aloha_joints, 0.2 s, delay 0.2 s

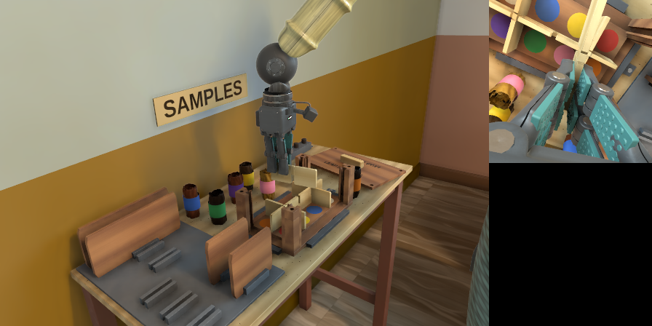R joints 152 8 22 116 -24 -43 23, 632 -87 146, -1 1 -100, -21 98 1, 5. Torso joints 504. Camera 125 539 507, 65 -65 -40, -73 -68 -6
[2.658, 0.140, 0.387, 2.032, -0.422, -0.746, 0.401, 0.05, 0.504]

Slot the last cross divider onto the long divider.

[2.619, 0.123, 0.293, 2.044, -0.411, -0.662, 0.486, 0.00, 0.504]
